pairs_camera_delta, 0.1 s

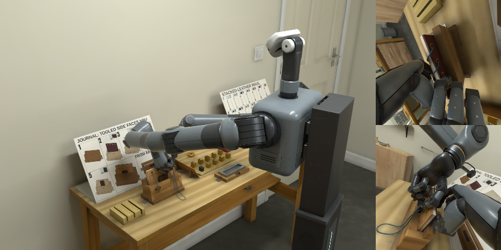R -106 184 1973, -12 99 1, -87 -10 -48, 5, tips 17 31 108, 25 61 109, 6 44 75, -13 40 66. L -72 184 1944, 65 34 68, -8 -85 51, 0, tips 17 -40 107, 24 -51 109, 6 -44 68, -13 -42 60. Base. Camera 1058, 1 -92 -39

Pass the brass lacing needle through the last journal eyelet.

R: position x=+0 y=+0 z=+0 grip=+1 thumb thumb_x=+0 thumb_y=-1 thumb_z=+0 index index_x=+0 index_y=+0 index_z=+0 middle middle_x=+0 middle_y=+0 middle_z=+0 ring ring_x=+0 ring_y=+0 ring_z=+0 | L: position x=+0 y=+0 z=+0 rotation rx=+0.0 ry=-0.1 rz=+0.0 thumb thumb_x=+1 thumb_y=-2 thumb_z=-1 index index_x=+0 index_y=+3 index_z=-2 middle middle_x=+0 middle_y=+0 middle_z=+0 ring ring_x=+0 ring_y=+0 ring_z=-1 | base forward=+0 left=+0 turn_left=+0.0
